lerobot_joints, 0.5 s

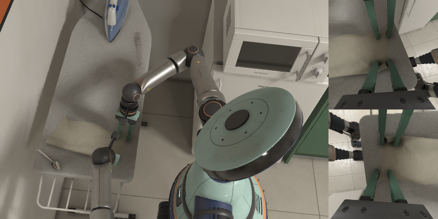R joints 72 77 -77 123 -89 74 -34, 367 -264 894, 9 26 -96, 98 -20 4, 27. L joints 84 0 -93 80 -85 57 -26, 393 -176 895, -7 -50 -86, -98 21 -4, 28. Torso joints 321. Camera 236 572 2326, -1 -57 -82, -99 -8 7
{"right_j1.pos": 71.6, "right_j2.pos": 76.6, "right_j3.pos": -77.2, "right_j4.pos": 122.8, "right_j5.pos": -89.4, "right_j6.pos": 73.6, "right_j7.pos": -34.1, "right_grip.pos": 34, "left_j1.pos": 83.7, "left_j2.pos": 0.3, "left_j3.pos": -93.3, "left_j4.pos": 80.1, "left_j5.pos": -84.9, "left_j6.pos": 57.1, "left_j7.pos": -26.1, "left_grip.pos": 35, "t1.pos": 321.4}

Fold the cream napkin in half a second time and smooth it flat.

{"right_j1.pos": 71.5, "right_j2.pos": 75.7, "right_j3.pos": -77.2, "right_j4.pos": 121.4, "right_j5.pos": -89.8, "right_j6.pos": 73.8, "right_j7.pos": -34.6, "right_grip.pos": 10, "left_j1.pos": 83.4, "left_j2.pos": -0.4, "left_j3.pos": -93.3, "left_j4.pos": 78.0, "left_j5.pos": -84.9, "left_j6.pos": 57.0, "left_j7.pos": -27.2, "left_grip.pos": 11, "t1.pos": 321.1}
